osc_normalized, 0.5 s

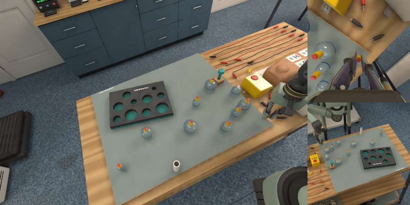R 478 -213 66, 0 0 -100, -71 -71 0, 12. Base. Camera 296 252 624, 57 -5 -82, -25 -96 -11

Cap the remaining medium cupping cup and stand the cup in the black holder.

[0.489, 0.116, 0.382, 0.000, 0.000, 0.000, 1.00, 0.000, 0.000, 0.000]
